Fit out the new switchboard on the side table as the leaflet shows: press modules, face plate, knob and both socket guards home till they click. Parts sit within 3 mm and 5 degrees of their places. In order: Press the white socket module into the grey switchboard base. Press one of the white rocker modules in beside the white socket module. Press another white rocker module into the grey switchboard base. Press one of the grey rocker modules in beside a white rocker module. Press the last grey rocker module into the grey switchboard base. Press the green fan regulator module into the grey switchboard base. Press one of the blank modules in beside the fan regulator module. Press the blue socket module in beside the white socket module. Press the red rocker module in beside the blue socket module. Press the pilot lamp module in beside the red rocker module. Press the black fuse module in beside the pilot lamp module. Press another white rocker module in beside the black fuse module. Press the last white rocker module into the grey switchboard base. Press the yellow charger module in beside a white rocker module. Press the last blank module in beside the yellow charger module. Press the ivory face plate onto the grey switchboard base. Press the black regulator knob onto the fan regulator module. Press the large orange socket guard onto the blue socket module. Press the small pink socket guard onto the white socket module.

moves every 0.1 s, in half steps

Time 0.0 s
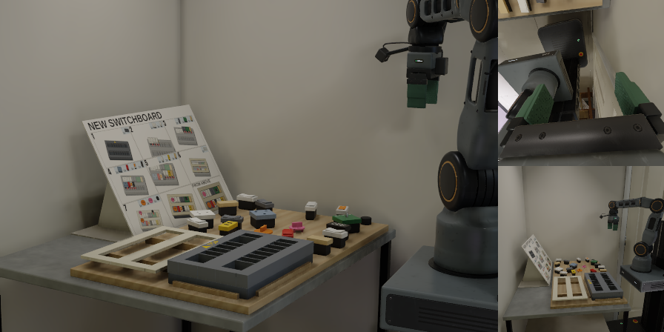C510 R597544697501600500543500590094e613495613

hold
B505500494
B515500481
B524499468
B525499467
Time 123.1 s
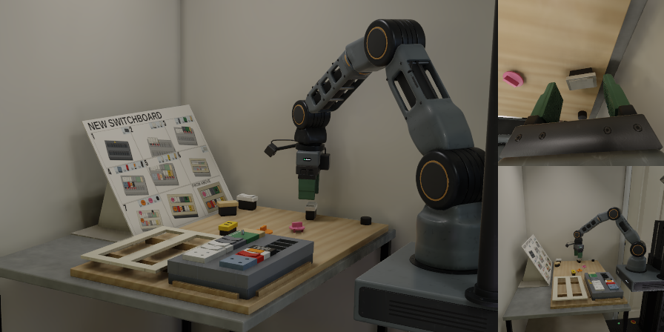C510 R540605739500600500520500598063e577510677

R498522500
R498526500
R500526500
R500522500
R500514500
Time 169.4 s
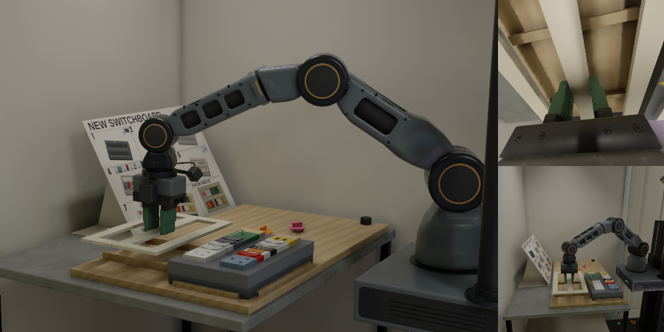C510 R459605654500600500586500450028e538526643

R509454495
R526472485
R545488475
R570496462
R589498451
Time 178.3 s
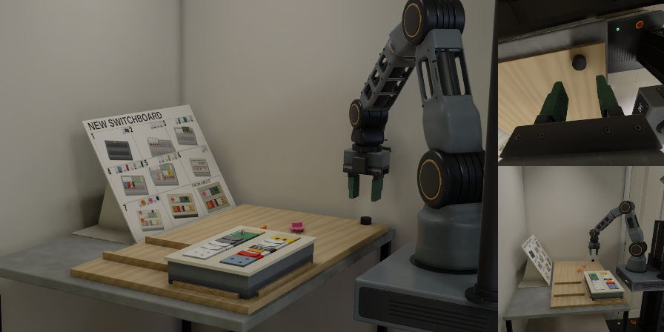C510 R573604724500600499586500450045e592499663

R510538515502500500500
R503524506
R500512502
R500504500
hold
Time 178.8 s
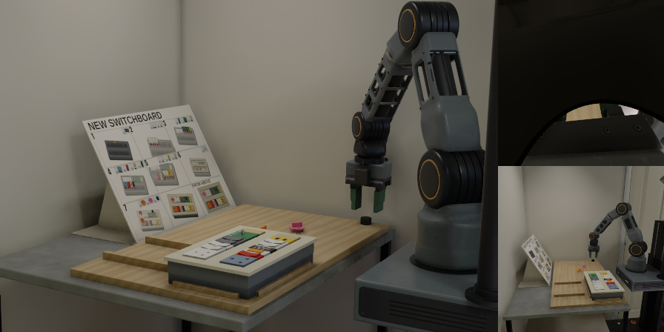C510 R574610726500600500586500450045e592501668

hold
R498508500
R498518500
R500526498
R500528500
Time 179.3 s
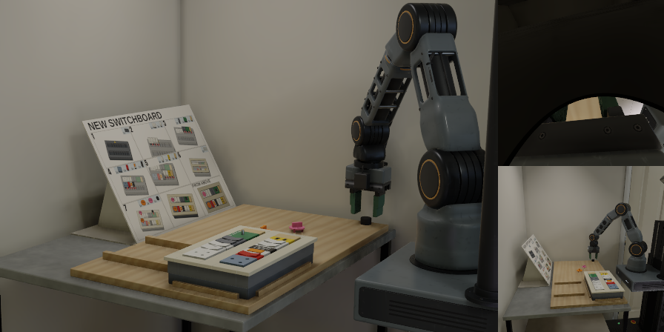C510 R574613726500600500586500450045e591502670

R500524500
R500518500
hold
R500502500
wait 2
R500500500500500500460
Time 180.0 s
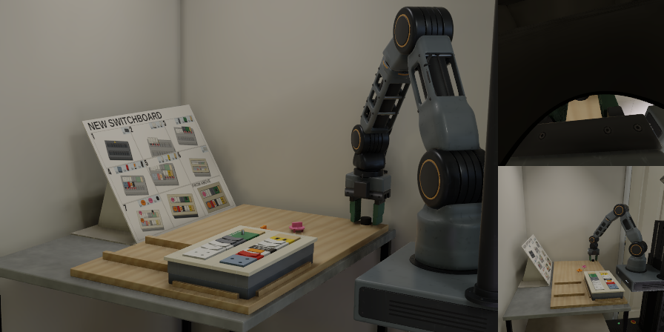C510 R574617726500600500586500450045e590503672

R500500500500500500460
R500500500500500500460
R500500500500500500460
hold
hold
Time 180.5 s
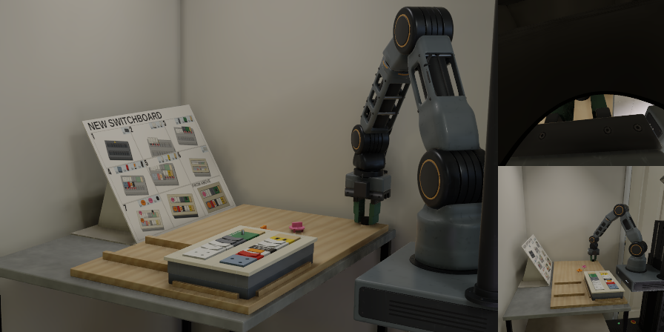C510 R574617726500600500586500450025e590503672

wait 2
R500494500
R500484500
R500468500
R500448500
R495430495
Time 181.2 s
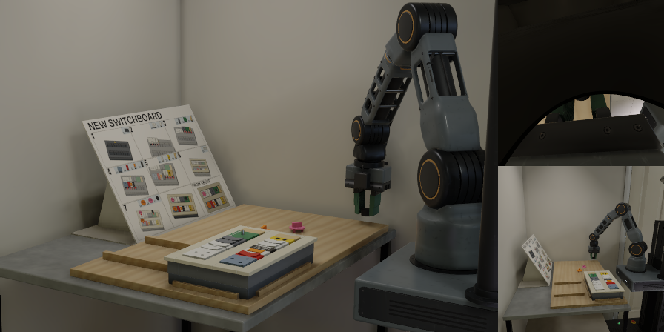C510 R574610726500600500586500450025e591501668

R488422485
R477430473
R461446456
R444466438
R428484422
